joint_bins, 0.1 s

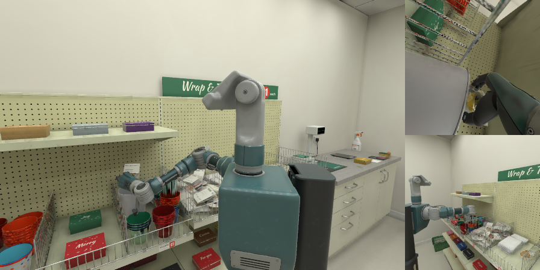R joints 88 53 -111 101 -11 -83 38, 661 -364 233, 36 -93 -13, 91 32 25, 61, tips 16 10 124, 24 85 126, 6 87 125, -10 41 60, -21 40 54. Torso joints 729. Camera 49 501 616, 24 -96 -14, -97 -24 0

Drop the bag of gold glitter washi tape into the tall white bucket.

128 128 128 128 128 128 128 199 128 120 128 128 134 128 128 134 128 128 129 129 129 126 130 128
